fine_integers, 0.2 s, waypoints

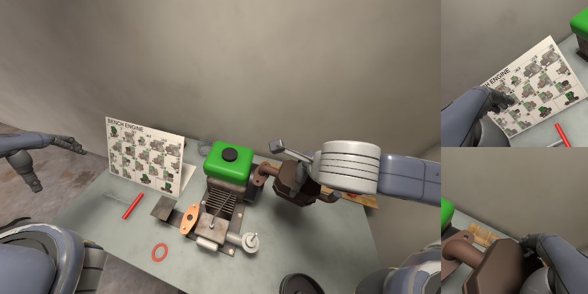R 360 -203 291, 0 1 -100, 89 -45 0, 96, tips 15 -9 123, 21 110 121, 4 109 123, -12 109 121, -28 105 101. L 297 435 362, 0 0 -100, -98 17 0, 96, tips 15 12 123, 21 -106 124, 4 -106 125, -13 -107 122, -28 -104 102. Base. Head 5 47. Camera 112 6 676, 68 5 -73, 8 -100 0
35996,-20339,29096,-26693,-16485,-59,9600,1473,-940,12320,2078,10993,12109,406,10924,12330,-1240,10910,12072,-2826,10542,10138,29735,43458,36243,20163,-24021,21,9600,1505,1200,12308,2111,-10567,12423,401,-10620,12530,-1254,-10690,12154,-2815,-10437,10222,0,0,0,806,8207

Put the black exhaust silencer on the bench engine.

35995,-18700,30551,-25344,-18548,-158,8901,1273,3661,12120,1987,7728,12619,506,9113,12446,-1128,9408,12383,-2826,10444,10237,29719,43497,36231,20164,-24021,30,9600,1501,1197,12309,2112,-10565,12424,401,-10619,12530,-1257,-10691,12154,-2817,-10436,10223,-10,10,-1,804,8209
